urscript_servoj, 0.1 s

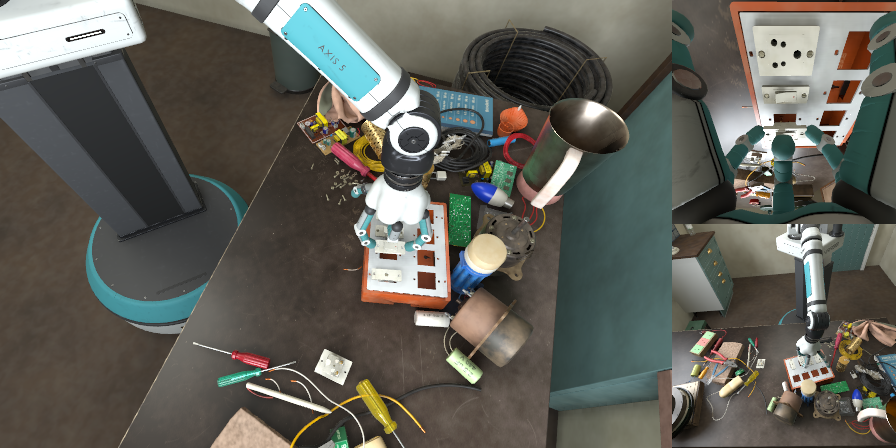R joints -47 71 57 -15 49 51, 578 484 87, 18 -8 -98, 98 9 18, 101, tips 0 -118 127, 111 -37 129, 23 28 148, 12 -17 93, -32 -10 147. Torso joints 774. Camera 821 240 723, -43 23 -87, 43 90 2
servoj([-0.8181, 1.2455, 0.9954, -0.2562, 0.8491, 0.8982])
rq_move(92)
set_thumb([0.000, -0.118, 0.127])
set_index([0.111, -0.037, 0.129])
set_middle([0.023, 0.028, 0.148])
set_ring([0.012, -0.017, 0.093])
set_little([-0.032, -0.010, 0.147])
set_torso([0.774])

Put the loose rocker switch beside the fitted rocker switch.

servoj([-0.8166, 1.2522, 0.9890, -0.2551, 0.8471, 0.8994])
rq_move(97)
set_index([0.112, -0.037, 0.129])
set_middle([0.019, 0.025, 0.147])
set_little([-0.027, -0.008, 0.146])
